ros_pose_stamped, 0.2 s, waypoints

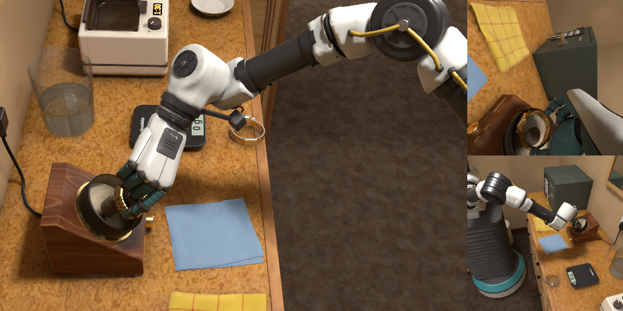R 624 -349 141, 61 1 -79, -1 100 0, 36, tips 14 12 124, 15 81 125, 6 44 66, -9 40 59, -21 40 53. Camera 540 274 917, -8 -67 -74, -100 5 7
pose: {position: {x: 0.6240, y: -0.3491, z: 0.1411}, orientation: {x: -0.008, y: 0.946, z: 0.000, w: 0.325}}
gripper: {position: 0.0355}
thumb: {thumb_x: 0.0143, thumb_y: 0.0117, thumb_z: 0.1239}
index: {index_x: 0.0154, index_y: 0.0809, index_z: 0.1253}
middle: {middle_x: 0.0060, middle_y: 0.0435, middle_z: 0.0665}
ring: {ring_x: -0.0094, ring_y: 0.0400, ring_z: 0.0588}
little: {little_x: -0.0210, little_y: 0.0400, little_z: 0.0531}

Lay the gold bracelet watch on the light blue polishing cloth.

pose: {position: {x: 0.5772, y: -0.3554, z: 0.1385}, orientation: {x: -0.043, y: 0.943, z: 0.017, w: 0.330}}
gripper: {position: 0.0206}
thumb: {thumb_x: 0.0156, thumb_y: 0.0273, thumb_z: 0.1221}
index: {index_x: 0.0167, index_y: 0.0650, index_z: 0.1233}
middle: {middle_x: 0.0060, middle_y: 0.0435, middle_z: 0.0642}
ring: {ring_x: -0.0095, ring_y: 0.0410, ring_z: 0.0566}
little: {little_x: -0.0207, little_y: 0.0399, little_z: 0.0529}
